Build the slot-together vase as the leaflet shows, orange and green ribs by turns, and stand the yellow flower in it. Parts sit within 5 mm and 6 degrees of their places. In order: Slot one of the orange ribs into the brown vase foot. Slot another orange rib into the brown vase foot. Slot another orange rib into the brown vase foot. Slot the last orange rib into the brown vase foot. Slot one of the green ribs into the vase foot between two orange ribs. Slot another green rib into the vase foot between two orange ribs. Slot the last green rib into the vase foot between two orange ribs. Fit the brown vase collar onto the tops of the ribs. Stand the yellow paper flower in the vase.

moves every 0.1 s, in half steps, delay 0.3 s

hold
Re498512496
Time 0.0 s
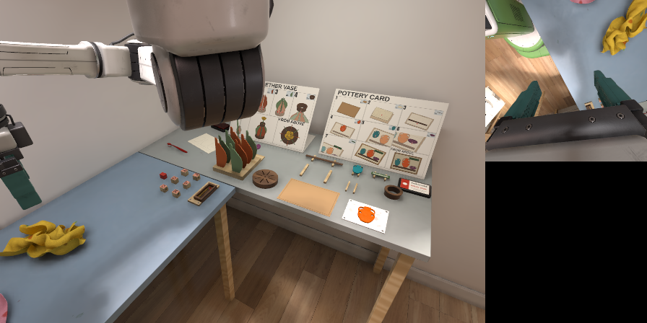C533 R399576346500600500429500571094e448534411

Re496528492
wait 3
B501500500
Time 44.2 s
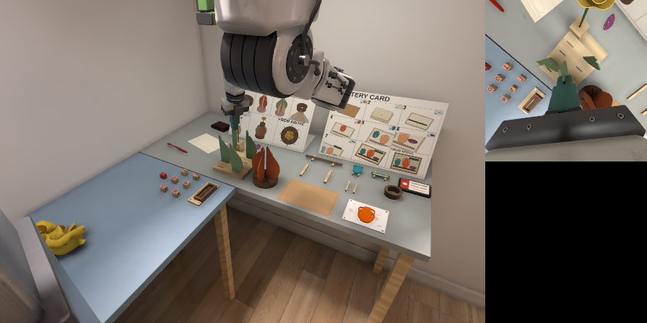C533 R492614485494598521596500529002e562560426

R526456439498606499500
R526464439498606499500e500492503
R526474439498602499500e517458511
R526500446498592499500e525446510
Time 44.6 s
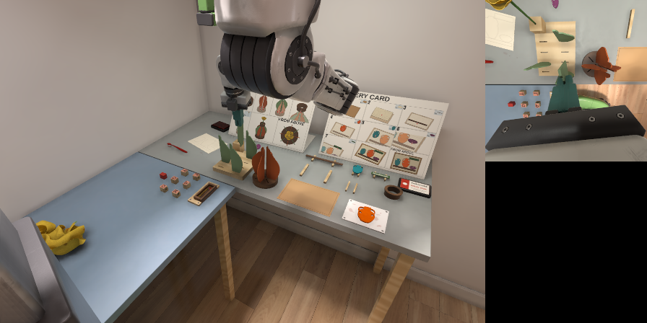C533 R498605473509598519589500454002e564562423

R527532455498580499500e527458501
R523572472499554502500e524468496
R519604490499526502500e518490491
R517612501500510500500e506518487
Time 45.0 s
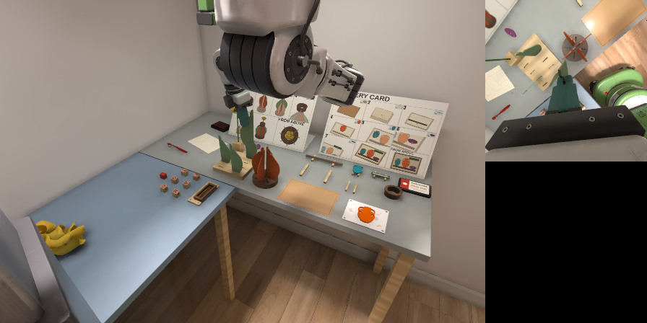C533 R503602462519598509540500408002e567556424

R513602503500502500500e497540482
R509574502e497534485
R506548502
R503524503
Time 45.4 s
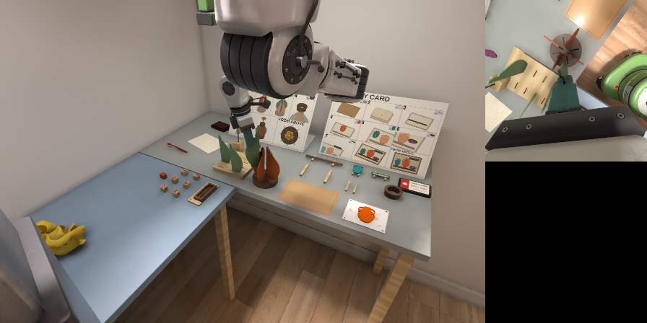C533 R507622460521598504521500402002e570554423

hold
hold
hold
R507502498
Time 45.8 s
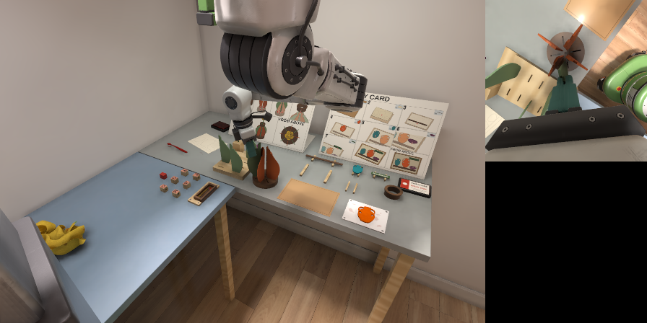C533 R508632460520598505522500402002e569560420

R514506496
R513508497
R508506499
R503506500
R501506498
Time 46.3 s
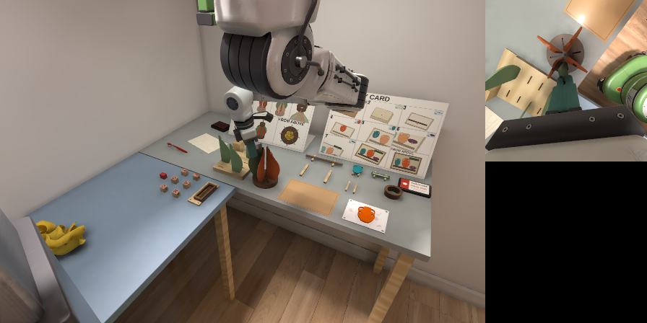C533 R510632460520598505522500402002e570560419

R500508500
R500506500
R500504500
hold
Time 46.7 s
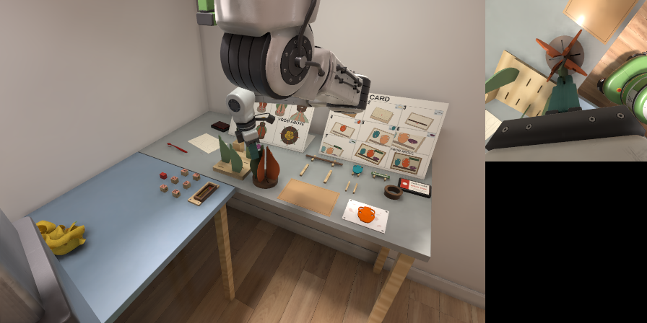C533 R511634460520598505522500402002e570560419

hold
hold
R500506500
R500512500
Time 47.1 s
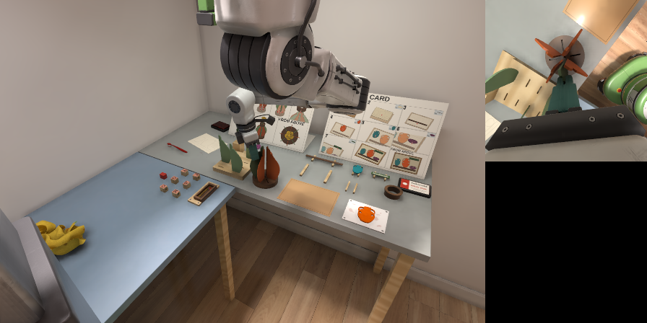C533 R511635460520598505522500402002e570561419

R498514499
R500508500500500500511
R500504500
hold
hold
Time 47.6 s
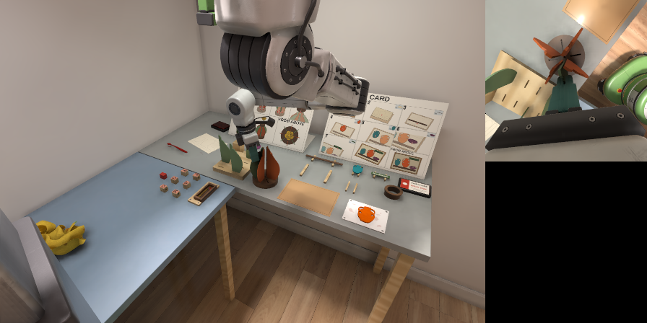C533 R511637460520598504522500402002e570562418

hold
hold
hold
hold
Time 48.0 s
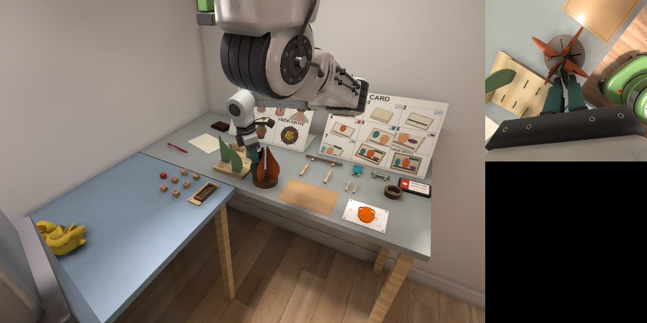C533 R511637460520598504522500402013e570562418

R500484500
R500464500
R500438500
R501424506499506502510
R498432534501522506500
R494454565498540512500
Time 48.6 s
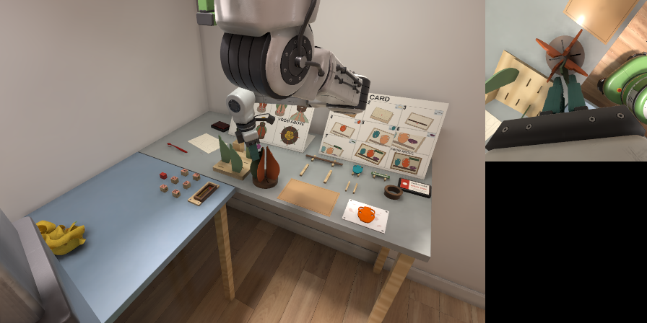C533 R511633460520598505522500402013e570560419

R491480596499560517500
R489496615502572520500
R489506612505572519500
R492506599506562515500
